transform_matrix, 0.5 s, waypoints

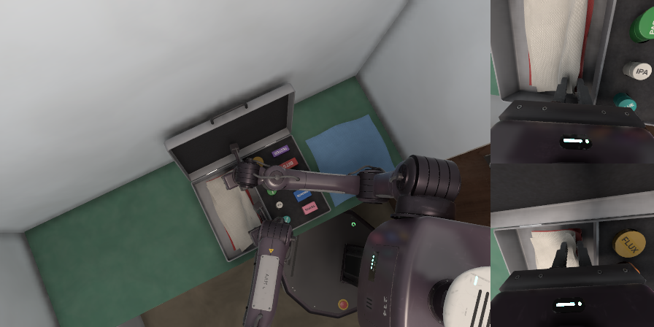R 493 -231 840, 21 -6 -98, -80 -58 -14, 19. L 381 -78 840, 22 -6 -97, -80 -59 -14, 19. Base. Camera 430 -57 2110, 3 -18 -98, -98 -18 0
right matrix: 0.559 -0.802 0.211 0.493 -0.811 -0.582 -0.063 -0.231 0.173 -0.136 -0.976 0.840; gripper: 0.019
left matrix: 0.565 -0.796 0.216 0.381 -0.807 -0.588 -0.057 -0.078 0.172 -0.142 -0.975 0.840; gripper: 0.019
base: 0.000 0.000 0.000

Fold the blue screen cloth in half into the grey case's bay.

right matrix: 0.559 -0.802 0.210 0.484 -0.811 -0.582 -0.063 -0.238 0.173 -0.135 -0.976 0.946
left matrix: 0.565 -0.796 0.216 0.373 -0.807 -0.588 -0.056 -0.083 0.172 -0.143 -0.975 0.947
